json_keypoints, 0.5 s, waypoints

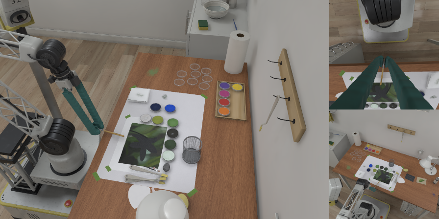R 296 -2 27, 27 -5 -96, 17 99 0, 7. Camera 767 -775 1013, -12 69 -71, 99 17 0
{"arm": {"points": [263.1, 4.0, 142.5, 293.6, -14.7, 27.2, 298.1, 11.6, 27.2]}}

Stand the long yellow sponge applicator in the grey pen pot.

{"arm": {"points": [386.4, -16.0, 304.9, 417.2, -32.3, 189.7, 420.3, -12.4, 189.4]}}
